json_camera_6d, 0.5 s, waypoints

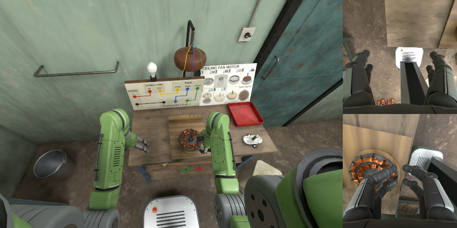R 178 188 759, -7 61 79, 28 77 -57, 11, tips 18 -13 146, 18 14 146, -18 14 147, -18 -14 146. L -196 176 664, 0 60 80, 99 -9 6, 126, tips 18 74 147, 18 -74 147, -18 -74 147, -18 74 147. Base. Camera 825, 0 -60 -80
{"right": {"position": [0.178, 0.188, 0.759], "rotation": [0.957, -0.183, 0.226, 0.282, 0.772, -0.570], "gripper": 0.011, "thumb": [0.018, -0.013, 0.146], "index": [0.018, 0.014, 0.146], "middle": [-0.018, 0.014, 0.147], "ring": [-0.018, -0.014, 0.146]}, "left": {"position": [-0.196, 0.176, 0.664], "rotation": [-0.108, -0.795, 0.597, 0.994, -0.086, 0.065], "gripper": 0.126, "thumb": [0.018, 0.074, 0.147], "index": [0.018, -0.074, 0.147], "middle": [-0.018, -0.074, 0.147], "ring": [-0.018, 0.074, 0.147]}, "base": [0.000, 0.000, 0.000]}

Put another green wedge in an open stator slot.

{"right": {"position": [0.188, 0.115, 0.813], "rotation": [0.974, -0.148, 0.169, 0.220, 0.783, -0.581], "gripper": 0.012, "thumb": [0.018, -0.014, 0.146], "index": [0.018, 0.014, 0.146], "middle": [-0.018, 0.015, 0.147], "ring": [-0.018, -0.014, 0.146]}, "left": {"position": [-0.196, 0.176, 0.664], "rotation": [-0.108, -0.794, 0.598, 0.994, -0.085, 0.065], "gripper": 0.126, "thumb": [0.018, 0.074, 0.147], "index": [0.018, -0.074, 0.147], "middle": [-0.018, -0.074, 0.147], "ring": [-0.018, 0.074, 0.147]}, "base": [0.000, 0.000, 0.000]}
